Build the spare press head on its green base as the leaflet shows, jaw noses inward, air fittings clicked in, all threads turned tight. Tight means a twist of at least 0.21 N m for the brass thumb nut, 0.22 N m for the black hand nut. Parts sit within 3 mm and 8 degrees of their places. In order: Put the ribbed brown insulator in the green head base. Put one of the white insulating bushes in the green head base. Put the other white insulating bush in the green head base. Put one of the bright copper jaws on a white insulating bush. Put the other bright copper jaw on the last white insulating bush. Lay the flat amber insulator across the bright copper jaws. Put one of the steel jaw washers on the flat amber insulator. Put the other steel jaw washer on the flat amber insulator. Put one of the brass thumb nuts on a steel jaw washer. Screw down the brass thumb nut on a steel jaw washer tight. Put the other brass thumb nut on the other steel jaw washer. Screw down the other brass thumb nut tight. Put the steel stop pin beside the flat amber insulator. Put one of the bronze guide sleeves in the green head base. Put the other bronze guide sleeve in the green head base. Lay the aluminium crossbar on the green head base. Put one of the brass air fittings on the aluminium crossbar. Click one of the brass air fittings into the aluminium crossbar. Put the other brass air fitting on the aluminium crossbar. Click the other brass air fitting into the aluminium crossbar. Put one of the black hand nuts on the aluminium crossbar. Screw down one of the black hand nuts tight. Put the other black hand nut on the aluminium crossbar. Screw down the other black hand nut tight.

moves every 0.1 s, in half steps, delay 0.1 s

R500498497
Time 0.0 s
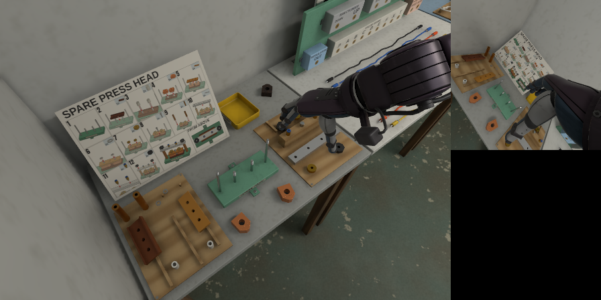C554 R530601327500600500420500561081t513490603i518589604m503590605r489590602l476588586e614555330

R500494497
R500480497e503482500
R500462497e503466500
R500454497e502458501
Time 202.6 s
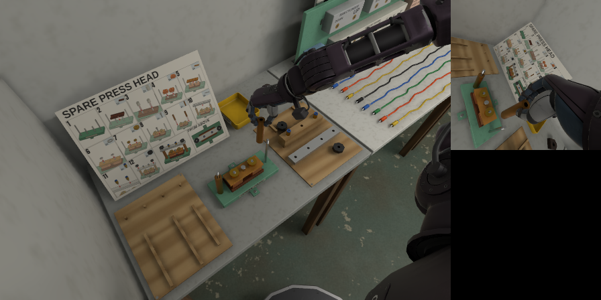C554 R515631363497600501408497540012t513527604i521550605m506552605r491535547l482535543e596555348

R512510505
hold
hold
hold
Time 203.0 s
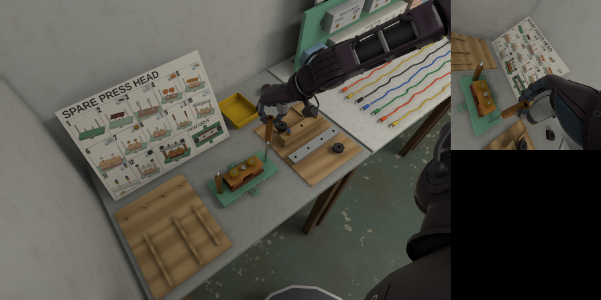C554 R519633365498600501409498542012t513527604i521550605m506552605r491535547l482535543e597553347

R498500496503500500500
R498500496506500499500
R498502496506500499500
R497504497
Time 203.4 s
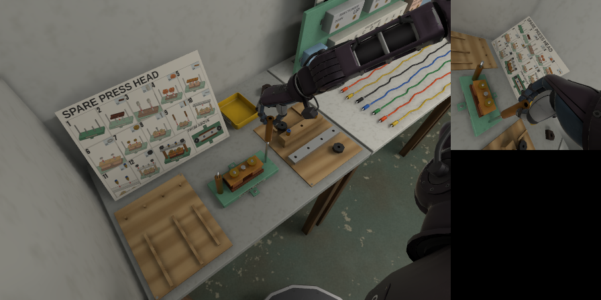C554 R519633365498600503409497541012t513527604i521550605m506552605r491535547l482535543e597553347

R498508499
R498508499
R500508497
R500506497
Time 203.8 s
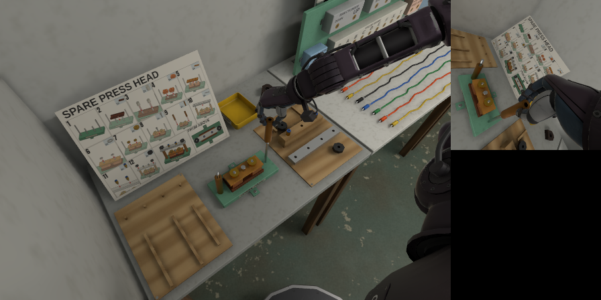C554 R519634365498600504409497541012t513527604i521550605m506552605r491535547l482535543e597555348

R500504497
R498502499
hold
hold
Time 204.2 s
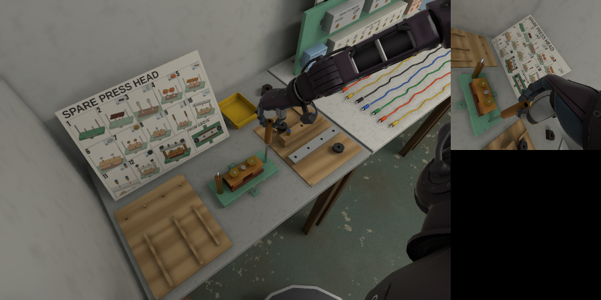C554 R519636365498600504409497541012t513527604i521550605m506552605r491535547l482535543e597556348

hold
R500522497
R500548497
R500572497502500501500
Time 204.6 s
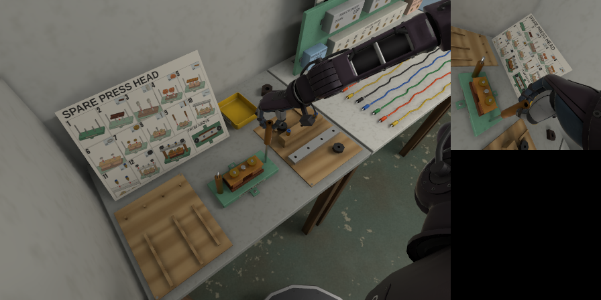C554 R519639365498600504409497541012t513527604i521550605m506552605r491535547l482535543e597557348

R498584499
R498586496
R498578496
R500556497
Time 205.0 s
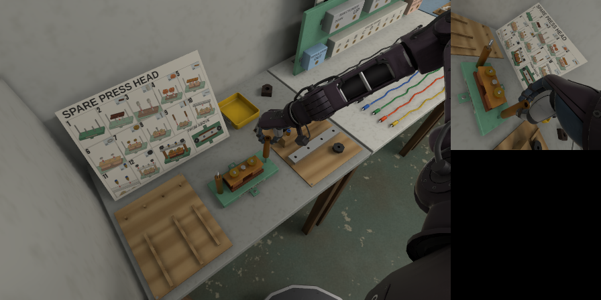C554 R519656365498600504409496541012t513527604i521550605m506552605r491535547l482535543e594569351

R500536497
R500516497
R500504497
hold
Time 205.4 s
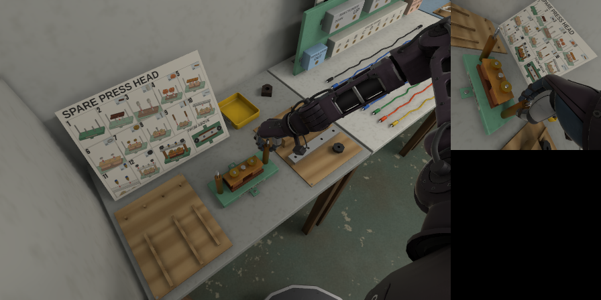C554 R519663365498600505409496541012t513527604i521550605m506552605r491535547l482535543e591575352

hold
Rt501508498i499496499m499495498r500501500
Rt500503499i500499499m500498499
Rt500499500i500501500m500501500r500499500
Rt500497500i500503500m501503500r500499500
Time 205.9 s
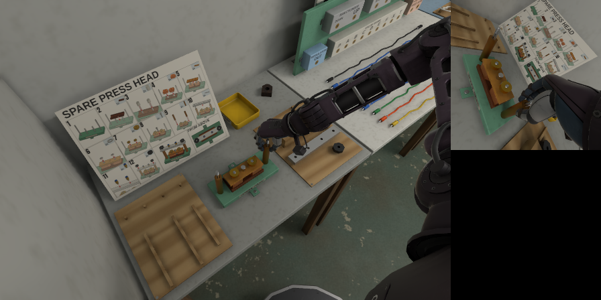C554 R519663365498600505409496541014t513525605i521551605m505553606r491535547l482535543e591575352

Rt500495500i500505500m500505500
Rt500493500i500509500m500507500r500500503l500499503
R498500499t500496500i499506500m500504500r500499503
Rr500499506l501498505
Rl500500503
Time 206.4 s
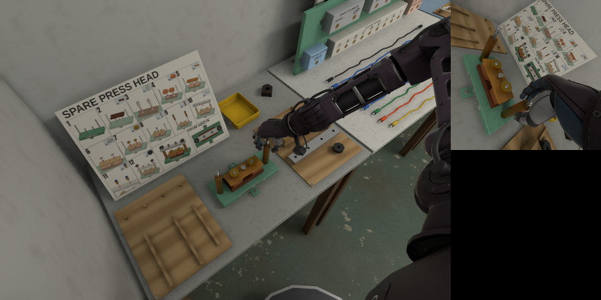C554 R519663365498600505409496541027t513519605i521559606m506560606r492534549l482534545e591575352

Rm500499500l500500502
Rr500500502l500500501
Rl500500501
Rr500500502l500500501
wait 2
Rl501499501
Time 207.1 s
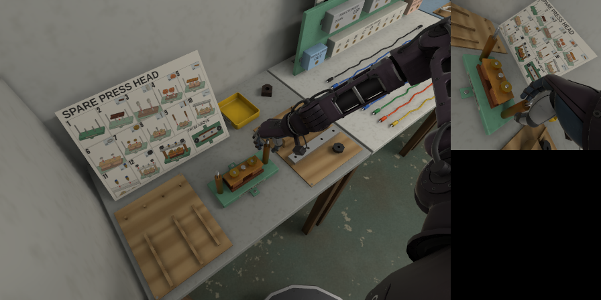C554 R519663365498600505409496541027t512519605i520559605m506559606r492533556l482533550e591575352

R498500499
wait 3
R498476499t500496500i500505500m500505500
R501448498
R506412502500502500500t500496500
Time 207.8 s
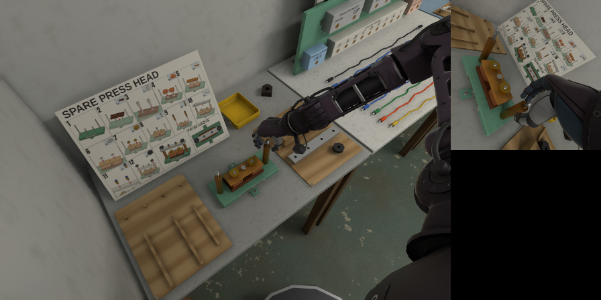C554 R518660365498600505409496541031t512518605i520562606m506561606r492533556l482533550e592575352

R515398504498506499500i500501500
R544430516498516499500
R574488527498526499500
R592542537497532500500
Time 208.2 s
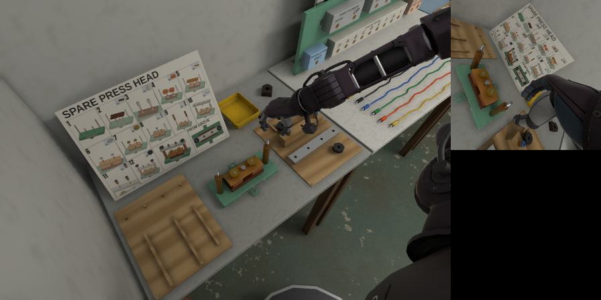C554 R525644367499600504412497548036t512515605i520564606m506564606r492533556l482533550e597560349

R596574541496534499500
R596586541496534499500
R595588539497534497500
R590586536498534499500
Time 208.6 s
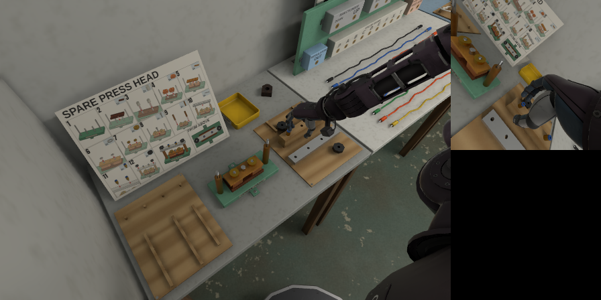C554 R545659376499600501426498568036t512515605i520564606m506564606r492533556l482533550e602562346

R579580529498530499500
R556566520498520499500
R532550511498512499500
R510528503
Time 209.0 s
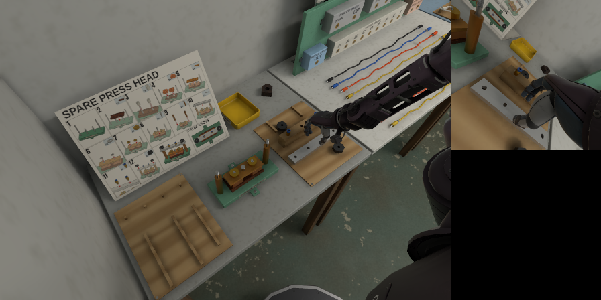C554 R559674381500600500439500580036t512515605i520564606m506564606r492533556l482533550e601571347

hold
R498500499
hold
hold
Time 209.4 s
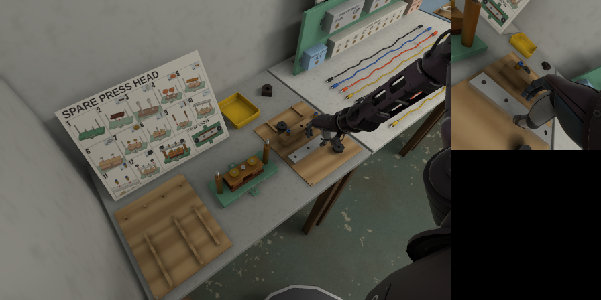C554 R560677382500600500441500581036t512515605i520564606m506564606r492533556l482533550e599573348

R498500499
R500506497
R500508497
R497510497
R498510499
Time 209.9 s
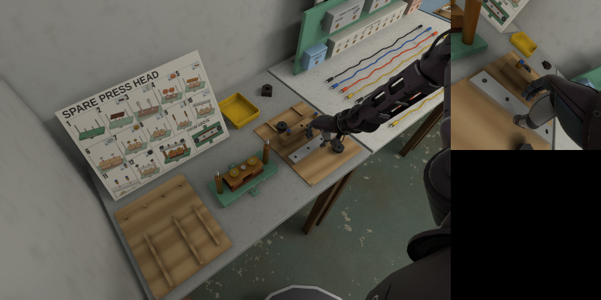C554 R560678382500600500441500581036t512515605i520564606m506564606r492533556l482533550e598574349

R500510497502502501500
R500510497
R498512499
R498512499
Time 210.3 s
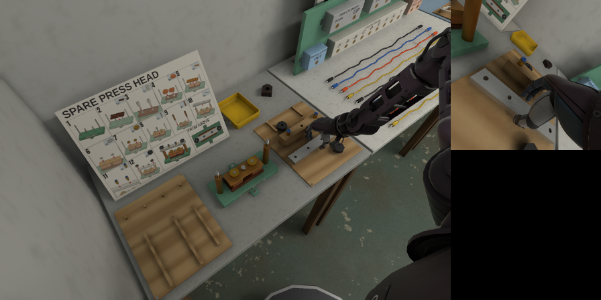C554 R560680382499600500441499581036t512515605i520564606m506564606r492533556l482533550e597575350

R498512499
R497510497
R497510497
R498506499
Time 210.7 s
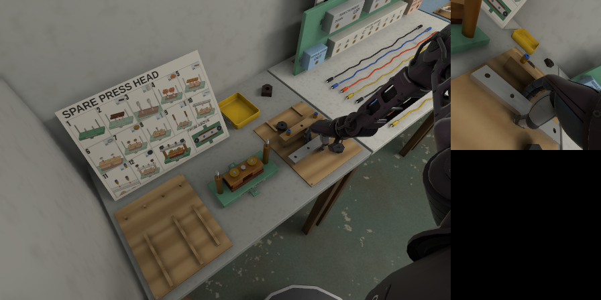C554 R560683382499600500441499581036t512515605i520564606m506564606r492533556l482533550e594577351

R498498499
R498498499
hold
hold
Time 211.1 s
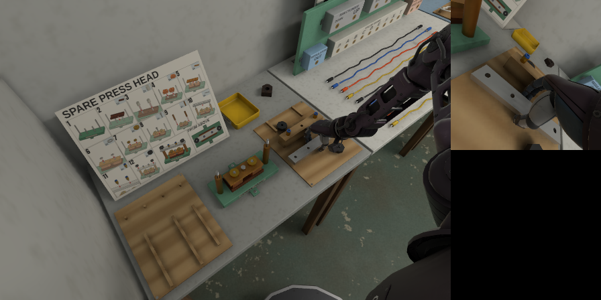C554 R560683382499600500441499581037t512515605i520564606m506564605r492533556l482533550e594577351

hold
hold
Rt500506500i500494500m500494500
R498500499
Ri500494500m500494500
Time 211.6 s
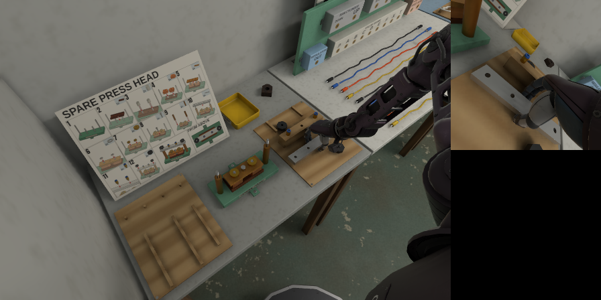C554 R560683382499600500441499581031t512517605i520561606m506561606r492533556l482533550e594577351

Ri500497499m500498499
Rt501515496i499492498m499493497r500501498l500500499
Rt503526491i498488496m499488495r500500497l500500498
Rt503530489i498486496m499486495
R498500499r500500498l501500498
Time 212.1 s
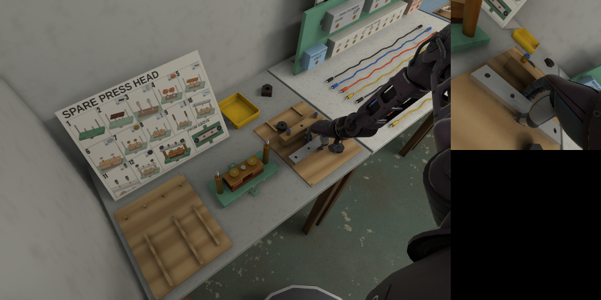C554 R560683382499600500441499581027t512520604i520559605m505559605r492534554l482533548e594577351

R498500499500500500500i499485496m500486495r500500498l501501498
Rr500500498
Rr500500498l500500498
hold
Rr500500498l500500498
R497498497
R495480496
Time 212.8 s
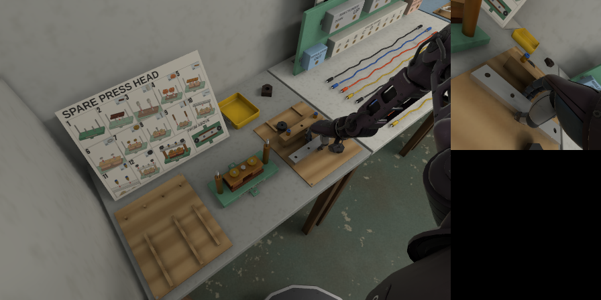C554 R560683382499600500441499581026t513520604i520559605m506559605r492533550l482533545e594577351

R490456490r500501498l500501499
R478430467
R460416441
R444420420
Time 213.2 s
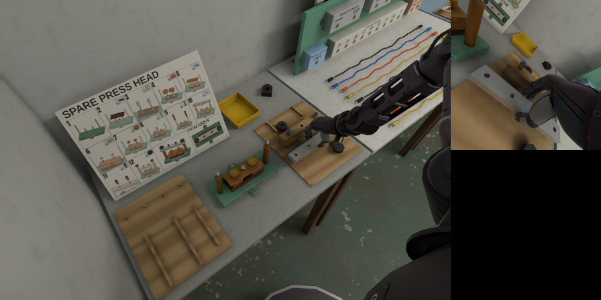C554 R558676379499600500442499581026t512520604i520559605m506559605r492534548l482534544e600572348

R432434410
R419442412
R412444424
R398446441499500502500
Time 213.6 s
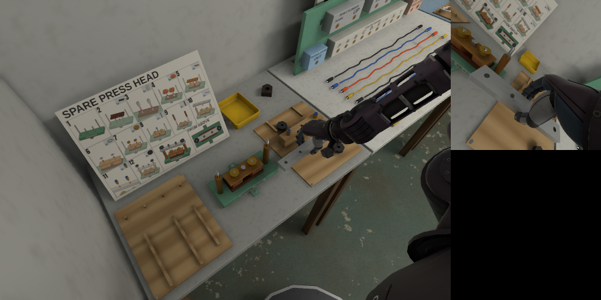C554 R545661362499600501442499581026t512520604i520559605m506559605r492534548l482534543e603566346

R388448457
R383452475
R382456488
R387466495
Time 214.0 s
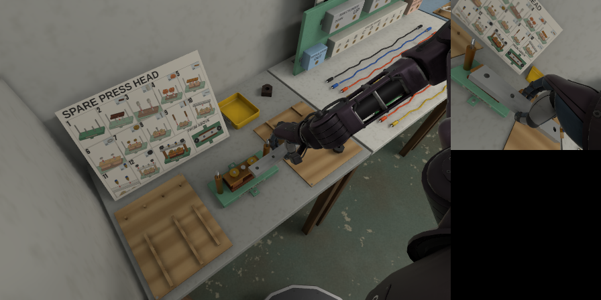C554 R524651353499600500442499581026t512520604i521559605m506559605r492534548l482534543e594573351

R397480495
R424500497
R453518497
R480518499
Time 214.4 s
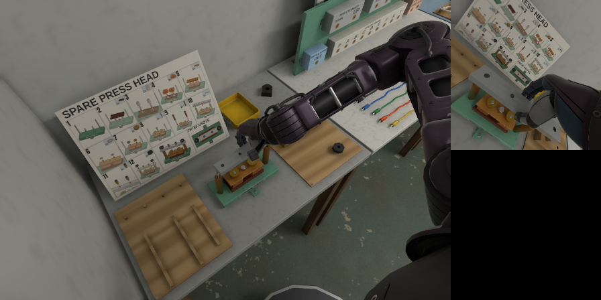C554 R503647353499600500441500581026t512520604i521559605m506559605r492534548l482534543e579581355

hold
hold
hold
Rt504529489m498485494r500501499l500501499
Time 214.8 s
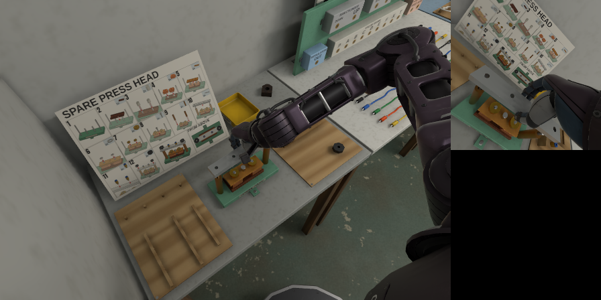C554 R501650353499600500442500581026t512520604i521559605m506559605r492534548l482534543e576583356

R500498497500502500500
R500498497501506498500
R501500496501508498500
R500504497
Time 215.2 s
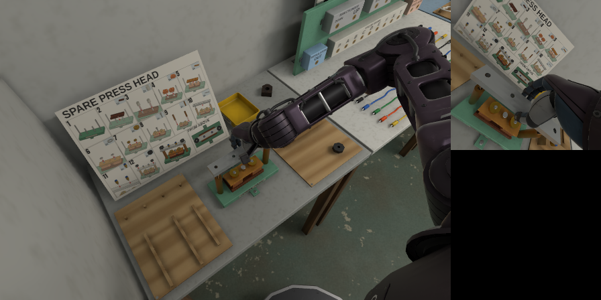C554 R501650353499600500443500582026t513520604i520559605m505559605r492535547l482535542e575583356

R501508498
R501510498
R500510497
R500514497
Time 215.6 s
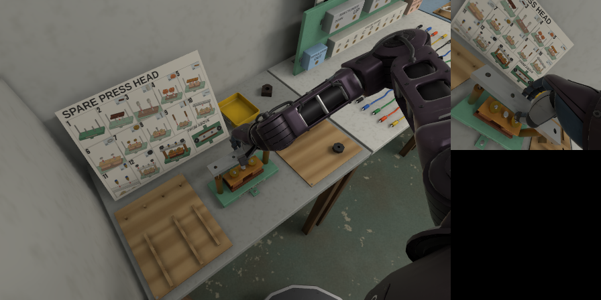C554 R501651353499600500445499583026t513520604i520559605m505559605r492535547l482535542e575584356

R498498499
hold
R498500499
hold
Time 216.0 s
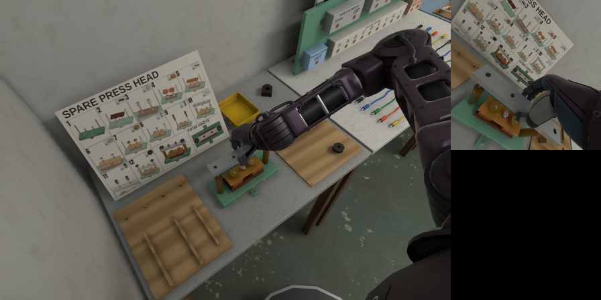C554 R501651353499600500445499583026t513520604i520559605m505559605r492535547l482535542e574584356

hold
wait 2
R503498497
R503496497500498500500
R500498497500494500500
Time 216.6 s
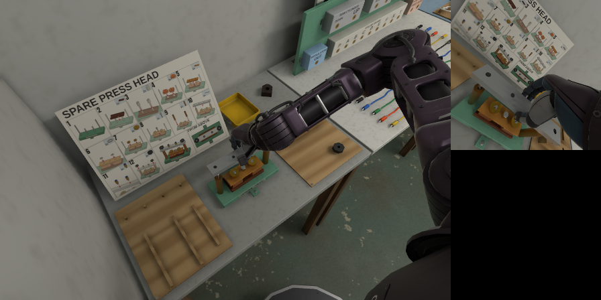C554 R501651353499600500445499583026t513520604i520559605m505559605r492535547l482535542e575584356

R500498497500490500500
R500502497t502529489i498484495m500486495r499501500
R501508498
R498510499
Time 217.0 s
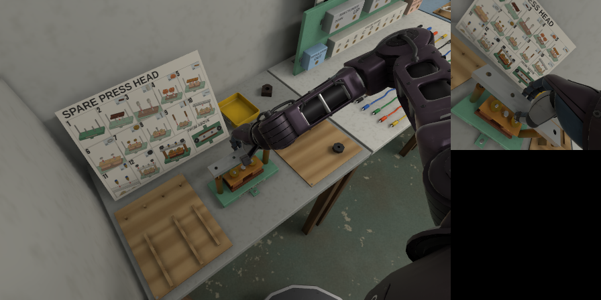C554 R501651353500600500441500581026t513520604i520559605m505559605r492535547l482535542e576584356

R498510499
R500508497
R500510497
R500510497
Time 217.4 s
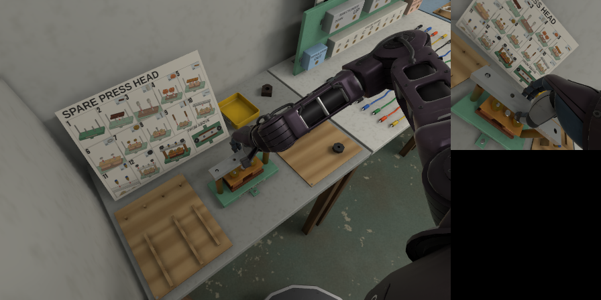C554 R501654353500600500441500581026t513520604i520559605m505559605r491536547l482535542e575585355

R498510499
R498508499
R500508497
R500510497
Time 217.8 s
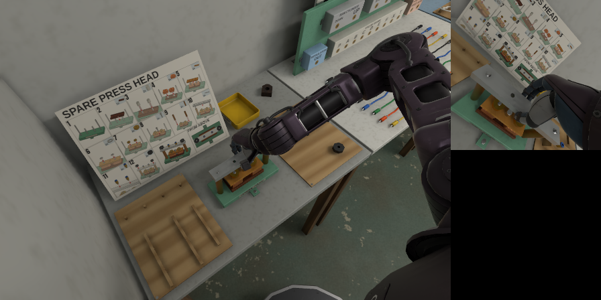C554 R501656353500600500441500581026t513520604i520559605m505559605r491536547l482535542e574586355

R500510497
R500510497
R501508498
R501506498
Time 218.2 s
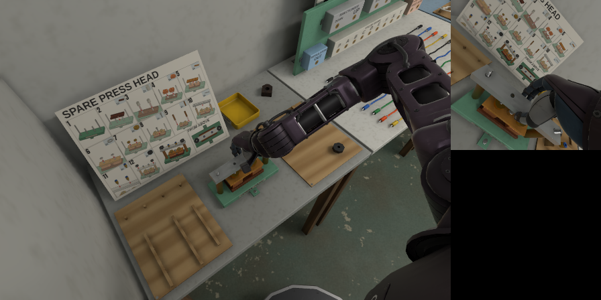C554 R501658353499600500441500581026t513520604i520559605m505559605r491536547l482535542e574587355

R500506500500500497500
hold
hold
hold
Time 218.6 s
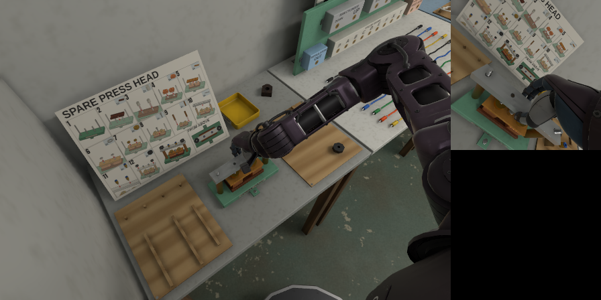C554 R501659353500600500441500581026t513520604i520558605m505558605r491536547l482535542e574587355

R498498499500500500500
hold
hold
hold
R498500499t501529489m500487495
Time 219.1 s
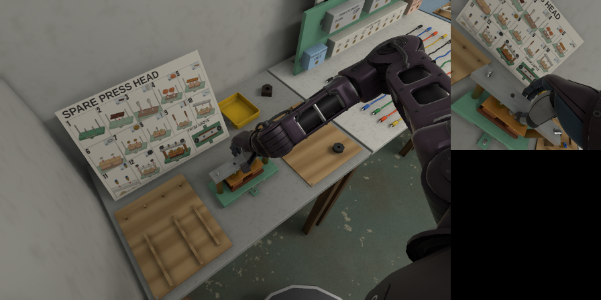C554 R501658353500600500441500581026t513520604i520558605m505558605r491536547l482535542e574587355

R500498497
hold
R498498499
hold
R498500499t501524492i498487496m499489496
Rt500509498i499495499m500496499
Rt500499500i500501500m500501500
Rt500497500i500503500m500503500
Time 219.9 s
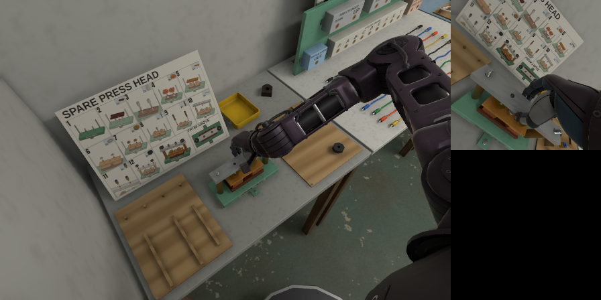C554 R501658353500600500441500581027t513519604i520559605m506559605r491536547l482535542e574587355

Rt500496500i500505500m500505500
Rt500494500i500507500m500507500r500500501l500499501
Rt500496500i500503500m500504500r500498505l501498504
Rt500499500m499501500r500499504l500499503
